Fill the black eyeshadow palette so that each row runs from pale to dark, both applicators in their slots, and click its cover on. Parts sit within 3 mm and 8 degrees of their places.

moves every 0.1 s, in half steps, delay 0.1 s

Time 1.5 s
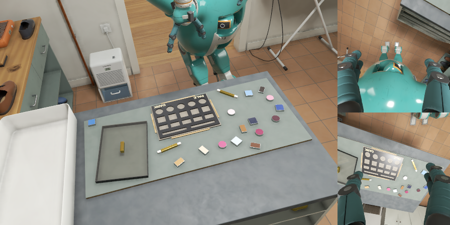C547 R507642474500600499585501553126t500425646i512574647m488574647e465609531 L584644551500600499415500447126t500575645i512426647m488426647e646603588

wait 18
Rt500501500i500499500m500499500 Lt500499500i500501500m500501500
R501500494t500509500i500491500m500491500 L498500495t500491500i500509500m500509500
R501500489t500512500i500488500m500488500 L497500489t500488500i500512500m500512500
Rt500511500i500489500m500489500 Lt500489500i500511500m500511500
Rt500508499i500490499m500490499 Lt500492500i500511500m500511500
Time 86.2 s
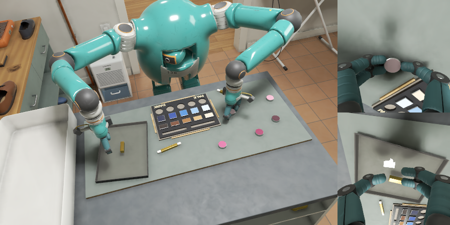C547 R428694397500600499463501593028t500477629i512521630m488522630e386647458 L549716442500600500447500415024t500520628i512479629m488479629e605641489

hold
L500502500
L499488502i500504500
L493470505
L468454519
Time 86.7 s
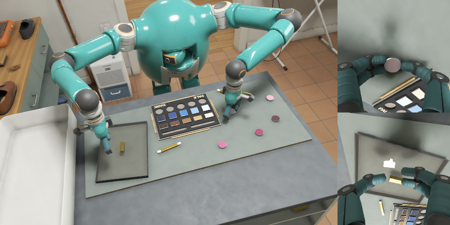C547 R428694396500600499463501593028t500477629i512521630m488522630e386647458 L548713443500600500447500415024t500520628i512480630m488479630e605640489

L440452539t500496499m500504499
L414468553
L402488560e447478468
L407506558e445482467
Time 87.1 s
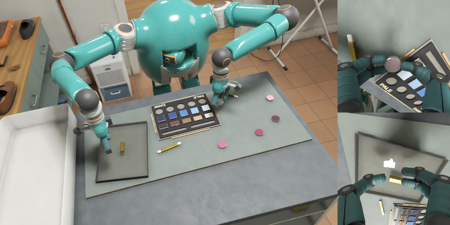C547 R428694397500600499463501593028t500477629i512521630m488522630e386647458 L531706453500600500447500415023t500520629i512480630m488479630e597635485

L426514548
L453520530
L478524513
L494516504
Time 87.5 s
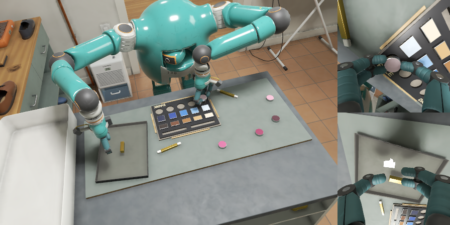C547 R427694397500600499463501593028t500477629i512521630m488522630e386647458 L520710460500600500447500415023t500520629i512480630m488479630e590635480

hold
hold
hold
L500506500
L501512503
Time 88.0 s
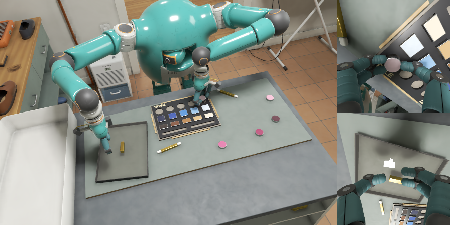C547 R428694397500600499463501593028t500477629i512521630m488522630e386647458 L520711460500600500447500415023t500520629i512480630m488479630e590635479

L501512503
hold
L500502500i500504498
hold
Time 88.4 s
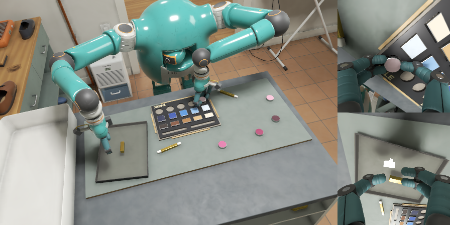C547 R428694397500600499463501593028t500477629i512521630m488522630e386647458 L520713461500600500447500415023t500520629i512480630m488479630e590636479

hold
L500502500t500498499i500502499m500502499
Lt500500499i500500501m500500501
Lt500502500i500498500m500498500
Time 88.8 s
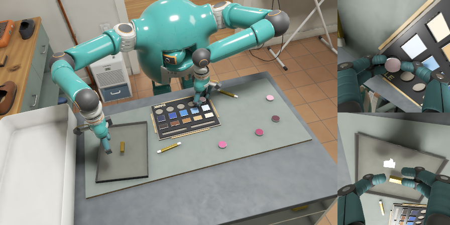C547 R428694397500600499463501593028t500477629i512521630m488522630e386647458 L520713461500600500447500415024t500520629i512480630m488479630e590636479

Lt500503500i500497500m500497500
Lt500504500i500495500m500495500
Lt500508501i500491500m500491500
L500496500t500510502i500491501m500491501
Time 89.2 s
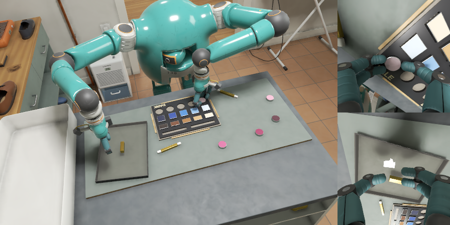C547 R428694397500600499463501593028t500477629i512521630m488522630e386647458 L520713461500600500447500415030t500524629i512477630m488476630e590636479

L500490500t500509502i500492501m500491501
L507480499500498500500t500505500i500497500m500497500
L519472498500492500500t500500499i500501500m500501500
L546472499500476500500t500498499
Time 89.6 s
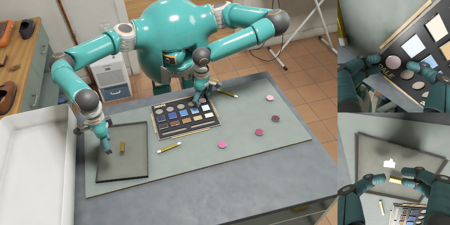C547 R427694396500600499463501593028t500477629i512521630m488522630e386647458 L521710461500600500448500414047t500533630i512469630m488468630e592634481

L575478498500458500500
L600488497500442500500
L615496496500432500500t500499500e577494573
L621500497500426500500e573496580
